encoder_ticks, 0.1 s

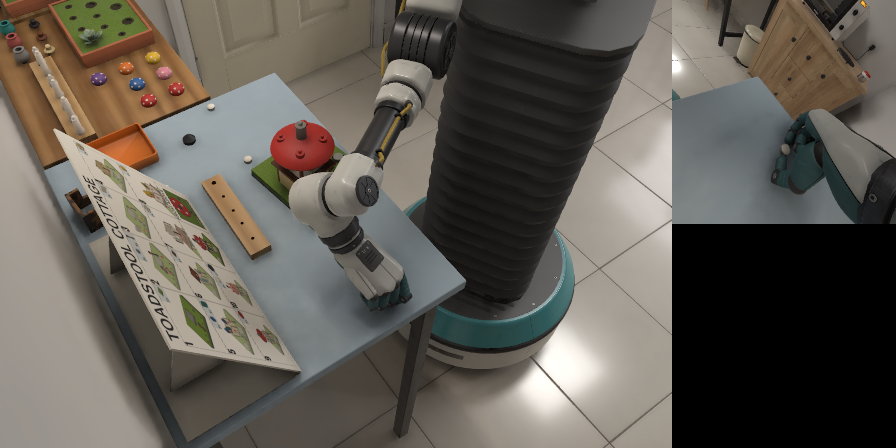R joints 43 -5 46 33 -81 -81, 561 -81 796, 0 0 -100, 16 99 0, 12, tips 17 28 106, 17 66 107, 6 44 74, -10 40 66, -21 39 60. Torso joints 402. Base. Camera 1043 107 1684, -52 -29 -80, -46 89 -2
2533,1995,2570,2424,1127,1122,12,17,28,106,17,66,107,6,44,74,-10,40,66,-21,39,60,402,0,0,2048

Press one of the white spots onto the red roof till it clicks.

2535,1993,2564,2423,1130,1121,6,17,32,106,17,62,108,6,44,73,-10,40,65,-21,39,59,402,0,0,2048
